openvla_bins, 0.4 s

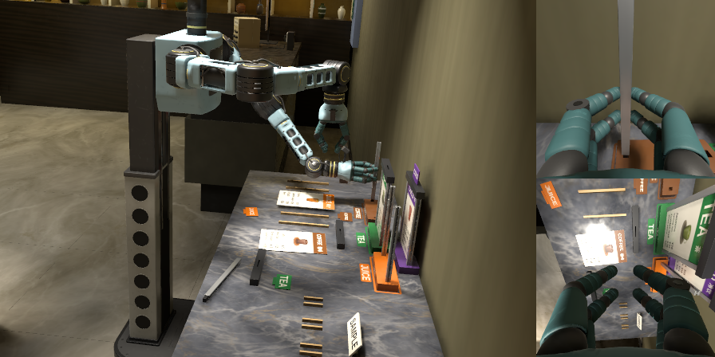R 189 -95 1666, -2 94 34, 99 6 -13, 20, tips 18 -18 131, 19 18 131, -19 18 131, -19 -18 131. L 388 -20 2042, 99 9 -7, -10 34 -94, 6, tips 18 11 129, 19 -11 130, -19 -11 130, -19 11 130. Base. Camera 782, 5 -94 -34

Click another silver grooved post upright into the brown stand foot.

128 128 128 128 128 128 45 128 128 128 128 128 128 128 128 128 128 128 128 128 131 129 128 128 128 0 128 128 128 128 128 128 128 128 128 128 128 128 128 128 128
